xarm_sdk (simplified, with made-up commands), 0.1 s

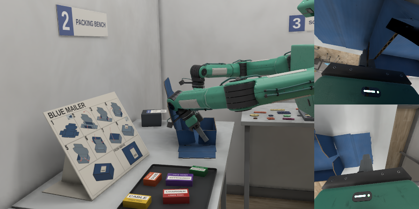R 584 -336 91, 7 0 -100, -1 -100 0, 0. L 561 41 36, -56 0 -83, -1 -100 0, 2. Base. Camera 641 1388 449, 9 -98 -19, -100 -9 -4
right.set_servo_cartesian([584.1, -335.6, 91.2, -179.9, -4.2, -0.5])
right.set_gripper_position(0)
left.set_servo_cartesian([560.9, 40.5, 36.1, 179.7, 34.2, -0.8])
left.set_gripper_position(16)
base.move(0.0, 0.0, 0.0)

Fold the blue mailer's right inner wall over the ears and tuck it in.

right.set_servo_cartesian([579.2, -368.2, 51.0, -180.1, -1.2, -0.5])
right.set_gripper_position(1)
left.set_servo_cartesian([560.6, 40.6, 25.2, 180.0, 34.8, -0.4])
left.set_gripper_position(2)
base.move(-0.2, 0.0, 0.0)
